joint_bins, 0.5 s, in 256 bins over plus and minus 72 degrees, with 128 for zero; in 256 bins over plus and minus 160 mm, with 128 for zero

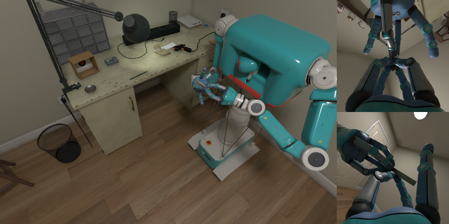R joints -2 -4 -17 121 105 -36 -1, 397 -41 981, 49 68 55, 81 -59 1, 1, tips 0 -3 121, 80 0 120, 0 11 126, -75 0 122. L joints 36 37 -47 133 7 -26 49, 397 -14 994, 48 -87 10, -4 -14 -99, 3, tips 0 8 122, 5 0 122, 0 -9 123, -7 0 124. Torso joints 359. Camera 881 372 1540, -37 -52 -77, -82 57 1

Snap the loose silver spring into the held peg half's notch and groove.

127 127 127 129 127 129 126 0 128 132 124 128 128 128 128 131 132 128 128 128 128 128 128 128 128 128 128 0 128 122 121 122 129 118 129 132 117 131 129 120 128
